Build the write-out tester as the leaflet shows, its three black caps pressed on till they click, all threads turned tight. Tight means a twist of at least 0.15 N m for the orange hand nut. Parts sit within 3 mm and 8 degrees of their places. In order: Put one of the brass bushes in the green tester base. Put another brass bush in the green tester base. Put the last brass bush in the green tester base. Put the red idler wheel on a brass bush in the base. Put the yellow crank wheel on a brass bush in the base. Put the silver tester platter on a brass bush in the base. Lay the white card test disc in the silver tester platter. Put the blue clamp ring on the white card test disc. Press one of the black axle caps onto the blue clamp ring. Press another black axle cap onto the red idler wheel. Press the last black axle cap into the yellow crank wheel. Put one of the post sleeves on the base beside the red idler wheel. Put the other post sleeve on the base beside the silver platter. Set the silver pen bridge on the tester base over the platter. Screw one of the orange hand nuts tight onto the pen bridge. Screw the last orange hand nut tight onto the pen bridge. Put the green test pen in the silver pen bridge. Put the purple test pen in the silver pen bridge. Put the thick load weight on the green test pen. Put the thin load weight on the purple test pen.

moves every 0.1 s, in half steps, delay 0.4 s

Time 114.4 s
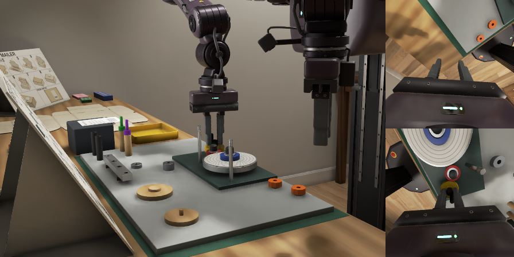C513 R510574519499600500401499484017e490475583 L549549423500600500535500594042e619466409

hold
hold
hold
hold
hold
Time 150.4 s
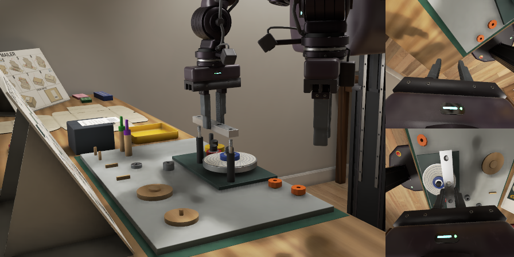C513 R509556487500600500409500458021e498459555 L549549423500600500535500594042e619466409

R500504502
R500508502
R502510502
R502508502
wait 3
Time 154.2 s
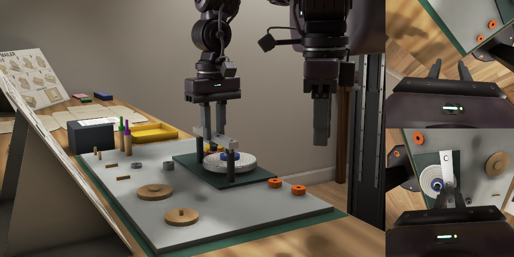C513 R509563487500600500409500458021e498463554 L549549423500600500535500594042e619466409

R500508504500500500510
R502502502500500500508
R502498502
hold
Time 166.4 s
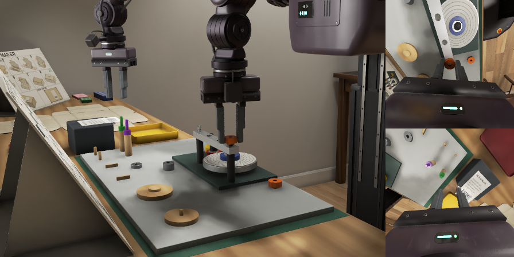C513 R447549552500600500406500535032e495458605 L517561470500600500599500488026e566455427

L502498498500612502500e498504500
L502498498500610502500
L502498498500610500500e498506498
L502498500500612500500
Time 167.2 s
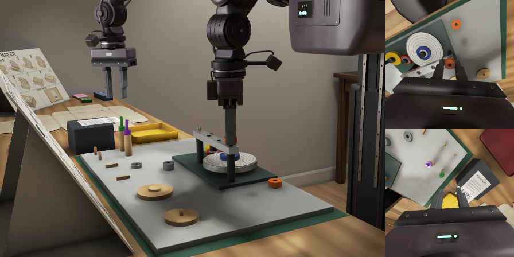C513 R447549552500600500406500535032e495458605 L517561470501600500473500404026e565452428

L502498498500612500500
L502500498500612500500e498498502
L502500498500610500500
L502498498500610500500
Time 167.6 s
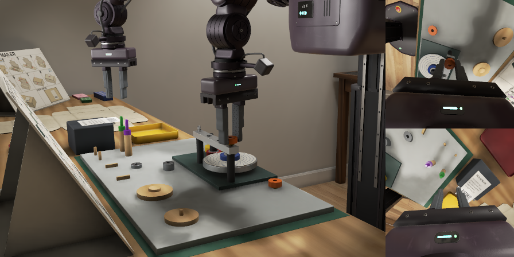C513 R447549552500600500406500535032e495458605 L517561470500600500410500457026e565452428

L502500498500604500510
L502498498500564500508
hold
L502498498500502500500
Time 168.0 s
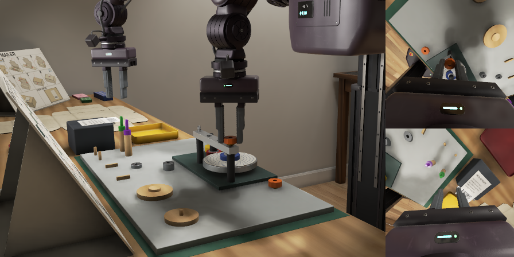C513 R447549552500600500406500535032e495458605 L517561470500600500409500541026e565449430

hold
L504500500
hold
hold
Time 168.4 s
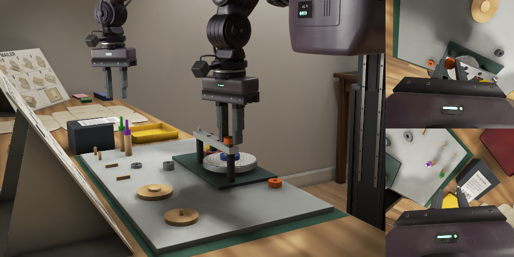C513 R447549552500600500406500535032e495458605 L517561470500600500431500573034e565448431

hold
L502498500500452500500
L502498500500402500500
L502500500500386500500
L502500500500386500500
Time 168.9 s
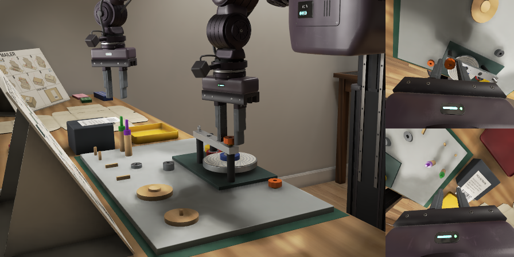C513 R447549552500600500406500535032e495458605 L517561470500600500431500572034e565448431

L504500498500386502500e501524490
L504498500500386500500
L504498500500386500500
L502500500500386500500
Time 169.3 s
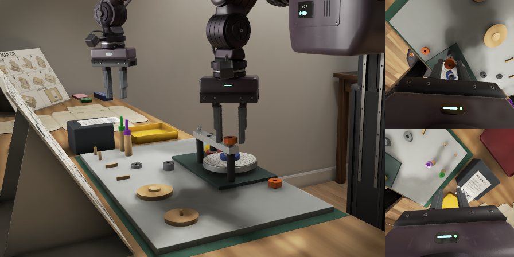C513 R447549552500600500406500535032e495458605 L517561470501600500400501500034e565454427

L502500500500386500500
L502498500500386500500e500520494
L502498500500386500500
L502500500500386500500
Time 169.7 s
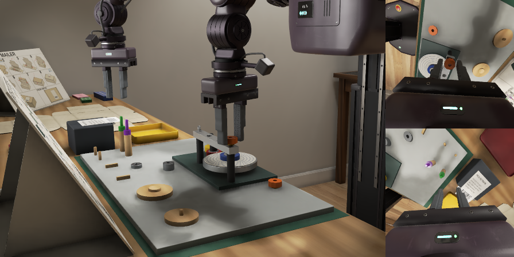C513 R447549552500600500406500535032e495458605 L517561470501600500437501422034e566459425

L502500498500384500500e498516498
L502498500500386500500e496496504
L502498500500386500500
L504500500500386500500e496502504
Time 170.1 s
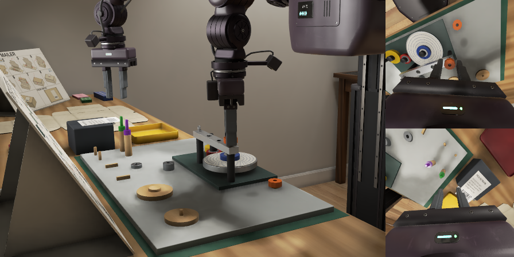C513 R447549552500600500406500535032e495459605 L517561470500600501520501402034e567464423

L504500500500386500500e493494508
L502498500500386500500
L502498500500386500500e496500504
L502500498500386500500
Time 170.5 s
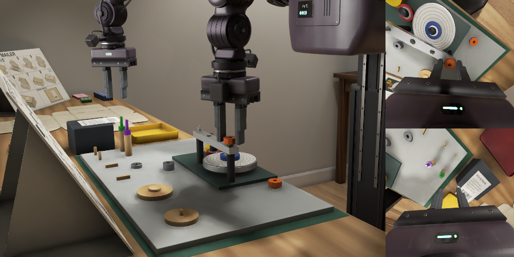C513 R447549552500600500406500535032e495458605 L517561470500600501583500444034e567465422

L502498500500386500500e494500506
L504498500500384498500e494494506
L502498500500386500500
L502500500500386500500e498502500
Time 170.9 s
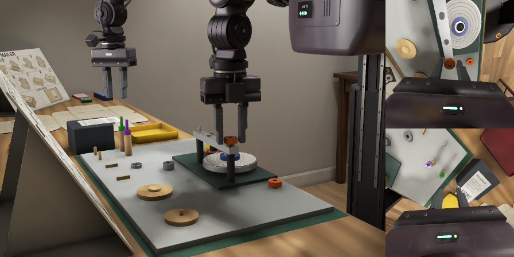C513 R447549552500600500406500535032e495458605 L517561470500600500592500539034e567465422

L502500498502386500500e498494504
L502498500500394500482
L504498500500434500500
L502498500500478500500
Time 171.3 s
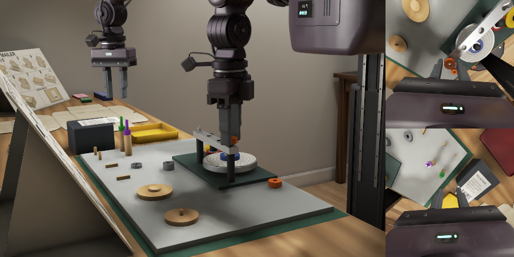C513 R447549552500600500406500535032e495458605 L517561470500600500538500592034e567465423

L502500500
hold
hold
hold
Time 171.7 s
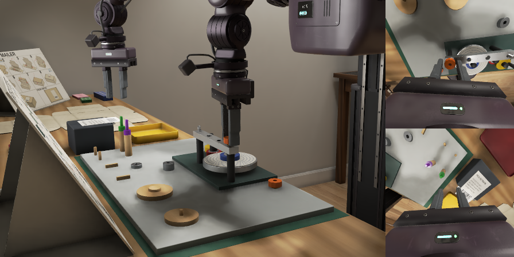C513 R447549552500600500406500535032e495458605 L517561470500600500477500597030e567465422

hold
L502500498500550500500
L502500498500598500500e495480508
L502500498500612500500
L502500498500614500500
L502500498500614502500e495478510
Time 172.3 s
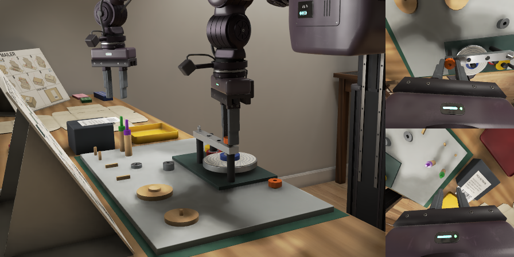C513 R447549552500600500406500535032e495458605 L517561470500600500493500600026e567465423

L502500498500614502500
L502500498500614500500
L502500498500614500500e493476514
L502500498500614502500
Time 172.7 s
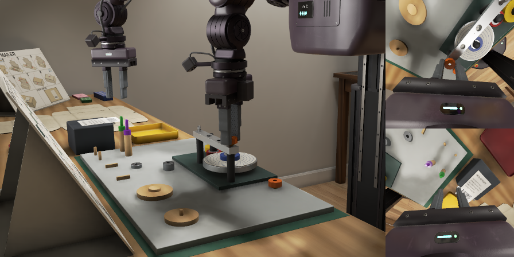C513 R447549552500600500406500535032e495458605 L517561470500600500572500570026e567460424

L502500500500616500500
L502500498500616500500
L502500498500614502500e498492506
L502500498500614502500e498502502
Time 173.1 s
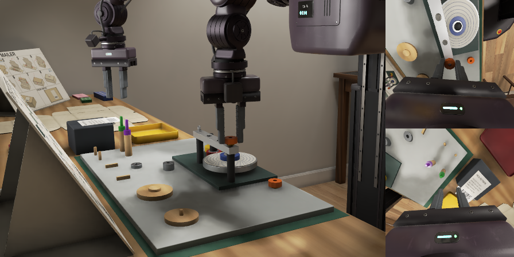C513 R447549552500600500406500535032e495458605 L517561470500600500599500489026e566454427

L502500498500614500500e498504500
L502500498500614500500
L502500498500614500500e496502502
L502500500500614500500
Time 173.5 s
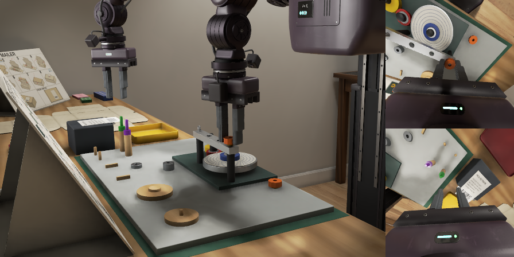C513 R447549552500600500406500535032e495458605 L517561470500600500554500416026e565452428

L502500498500614500500e498504500
L502500498500614500500
L502500498500614500500e498506498
L502500498500614500500
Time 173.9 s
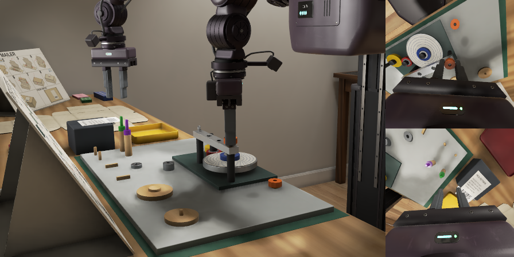C513 R447549552500600500406500535032e495458605 L517561470501600500469500405026e565451429

L502500498500614500500e498506498
L502500500500616500500
L502500500500616500500
L502500500502614500500
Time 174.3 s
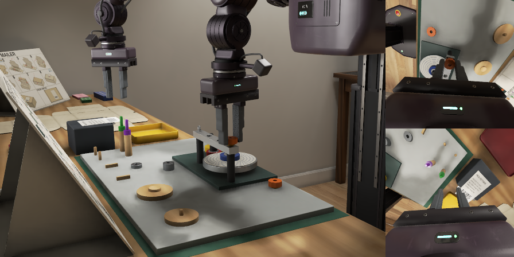C513 R447549552500600500406500535032e495458605 L517561470500600500412500453026e565452428

L502500500500606500510
L502500498500566500508
hold
hold
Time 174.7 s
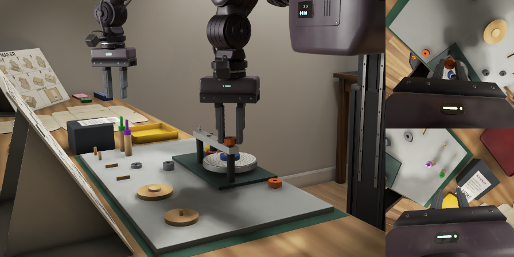C513 R447549552500600500406500535032e495458605 L517561470500600500413500549026e565449430

L504498500500500500500
hold
L502498500
hold
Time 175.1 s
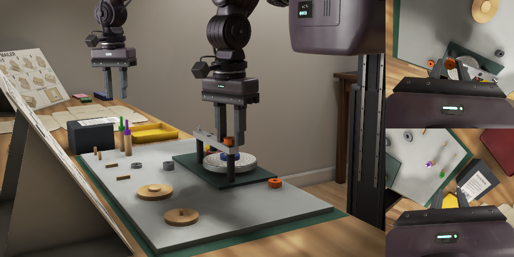C513 R447549552500600500406500535032e495458605 L517561469500600500431500572034e565447431

hold
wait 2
L502500500500450502500
L502500500500402500500
L504500498500388500500e501524486
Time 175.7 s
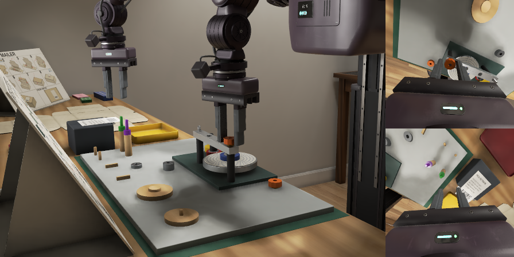C513 R447549552500600500406500535032e495458605 L517561469501600500431500572034e565447432

L504498498500386500500
L504498500500386500500
L502500500500386500500
L502500500500386500500e501524490
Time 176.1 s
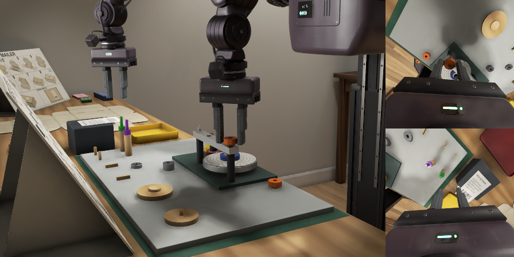C513 R447549552500600500406500535032e495458605 L517561469500600500402500521034e565451429

L502498500500386500500
L502498500500386500500
L502500500500384500500
L502500500500386500500e498518496
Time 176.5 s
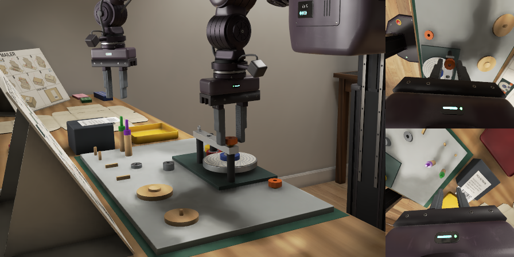C513 R447549552500600500406500535032e495458605 L517561469501600500422501438034e566457426

L502500500500386500500
L502498500500386500500
L504500500500386500500e498510500
L502498500498386500500e494496506
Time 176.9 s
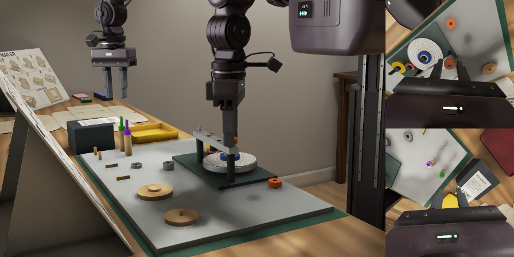C513 R447549552500600500406500535032e495458605 L517561470501600501499501400034e567462424

L502498500498386500500
L502498500500386500500e500502498
L504500498502386500500e498494504
L502498500500386500500
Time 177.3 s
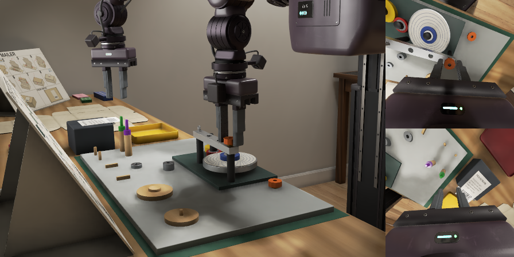C513 R447549552500600500406500535032e495458605 L517561470500600500577500436034e567464423

L504500500500386500500e496500504
L502500500500386500500
L502498500500386500500e496500504
L504500498500384500500e498496502
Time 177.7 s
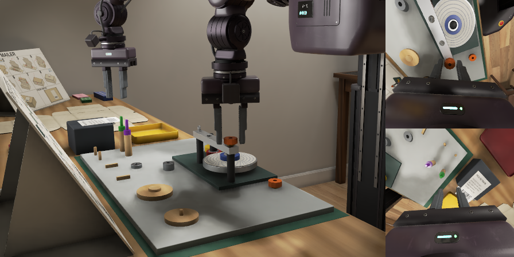C513 R447549552500600500406500535032e495458605 L517561469500600500600500508034e567464423

L502498500500384500500
L502498500500386500500e496502502
L502500500500394500482e496494504
L502498500500434500500
